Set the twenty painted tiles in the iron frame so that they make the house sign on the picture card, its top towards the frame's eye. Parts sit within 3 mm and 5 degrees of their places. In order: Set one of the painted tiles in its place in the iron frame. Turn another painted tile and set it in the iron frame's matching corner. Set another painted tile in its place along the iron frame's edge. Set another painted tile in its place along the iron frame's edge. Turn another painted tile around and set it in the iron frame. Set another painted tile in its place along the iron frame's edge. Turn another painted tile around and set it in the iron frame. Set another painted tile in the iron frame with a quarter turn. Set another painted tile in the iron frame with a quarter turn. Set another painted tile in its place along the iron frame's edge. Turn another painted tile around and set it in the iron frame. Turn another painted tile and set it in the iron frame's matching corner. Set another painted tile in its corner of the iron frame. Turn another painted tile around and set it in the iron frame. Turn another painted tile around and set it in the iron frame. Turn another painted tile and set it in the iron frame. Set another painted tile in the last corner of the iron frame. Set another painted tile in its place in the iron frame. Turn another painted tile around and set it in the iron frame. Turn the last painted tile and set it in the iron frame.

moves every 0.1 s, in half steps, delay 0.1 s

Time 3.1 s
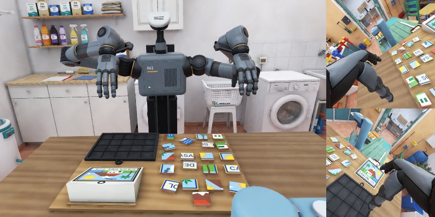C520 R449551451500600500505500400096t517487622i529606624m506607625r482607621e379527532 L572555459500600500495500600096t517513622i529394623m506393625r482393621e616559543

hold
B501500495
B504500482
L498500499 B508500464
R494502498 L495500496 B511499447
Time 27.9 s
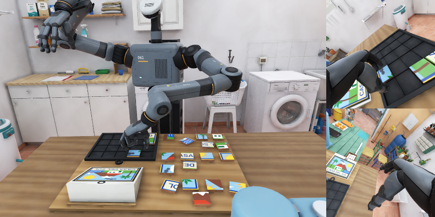C520 R404510460500600500471500404096t517487622i529606623m506607625r482607621e369505553 L472609445501600508600500493057t517490624i527417625m506417625r487460562e573550480

L607490490497498500500r500500504e573468538
L624492489496498499500r500500502e580462549
L630494489494496500500r500500501e576456553
L630498489
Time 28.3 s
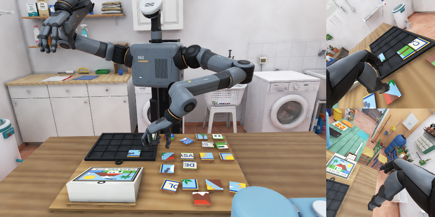C520 R404510460500600500471500404096t517487622i529606623m506607625r482607621e369505553 L497607442500600504600500495057t517490624i527417625m506417625r487460566e589542491

R499498502 L628500488497498500500
L625502488497498500500
L617504488496498499500
L601506491
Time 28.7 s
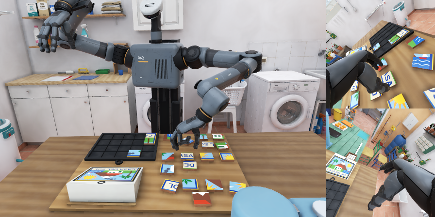C520 R404510460500600500471500404096t517487622i529606623m506607625r482607621e369505553 L527608440499600501600501497057t517490624i527417625m506417625r487460566e600534502

L580510493498498499500
L558512495
L535516496
L518518497
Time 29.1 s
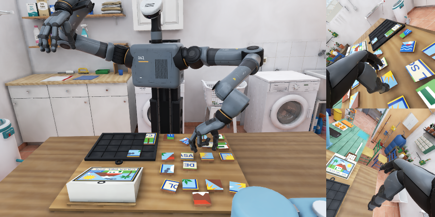C520 R404510460500600500471500404096t517487622i529606623m506607625r482607621e369505553 L538610439499600501600501497057t517490624i527417625m506417625r487460566e602531506

L507514501
L503506500
hold
L500500500
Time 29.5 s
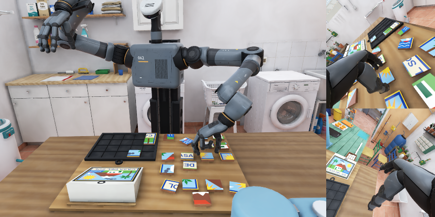C520 R404510460500600500471500404096t517487622i529606623m506607625r482607621e369505553 L539612439499600501600501497057t517490624i527417625m506417625r487460566e602532506

L500500500
R501500498
L500502500
L499514502
L497524500500502500500t500498500i500502500m500502500
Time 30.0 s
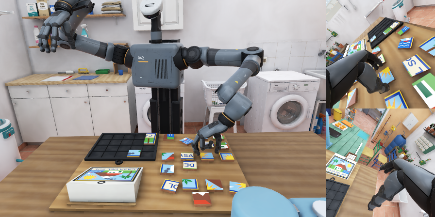C520 R404510460500600500471500404096t517487622i529606623m506607625r482607621e369505552 L539613439499600501600501497057t517490624i527417625m506417625r487460566e602533506

L497526500t500496500e497508492
L500520500t500498500m500502500
L500512500t500495500i500505500m500505500
Lm500505500
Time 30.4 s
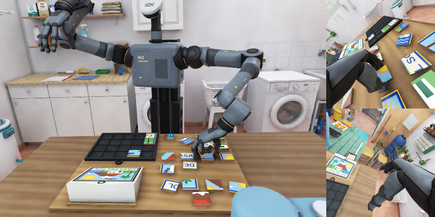C520 R404510460500600500471500404096t517487622i529606623m506607625r482607621e369505553 L538617438499600501600501496052t517488624i527419625m506419625r487460566e601534505

Li500505500m500505500
R500500500 Lt500496500
L500490500t501497500i500501500
L497474500t501492499i500502500m500503499r500500497
